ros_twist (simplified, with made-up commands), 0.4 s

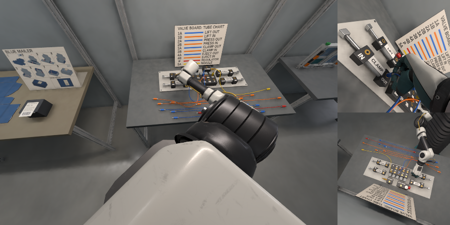R 408 -611 68, -11 -23 -97, 87 -49 2, 0, tips 16 35 105, 19 56 107, 6 44 70, -10 40 64, -21 39 57. Base. Head -45 60. Camera 37 -49 695, 35 -35 -87, -71 -71 0

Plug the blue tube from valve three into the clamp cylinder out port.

twist: {linear: {x: 0.000, y: 0.002, z: -0.012}, angular: {x: 0.00, y: 0.00, z: 0.00}}
gripper: {position: 0.000}
thumb: {thumb_x: 0.000, thumb_y: 0.000, thumb_z: 0.000}
index: {index_x: 0.000, index_y: 0.000, index_z: 0.000}
middle: {middle_x: 0.000, middle_y: 0.000, middle_z: 0.000}
ring: {ring_x: 0.000, ring_y: 0.000, ring_z: 0.000}
little: {little_x: 0.000, little_y: 0.000, little_z: 0.000}
cmd_vel: {linear: {x: 0.000, y: 0.000}, angular: {z: 0.000}}
head: {pan: 0.00, tilt: 0.00}
